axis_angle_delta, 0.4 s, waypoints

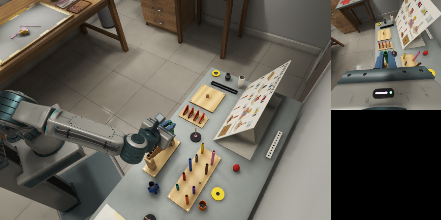R 529 -405 1078, 74 33 -59, 31 -94 -13, 11. Base. Camera 336 -794 1785, 25 52 -81, 82 -56 -11

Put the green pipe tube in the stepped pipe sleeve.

position: 0.0 3.5 -1.5; rotation: 0.37 -0.34 0.86 2.5; gripper: 0.7
base: 0.0 0.0 0.0
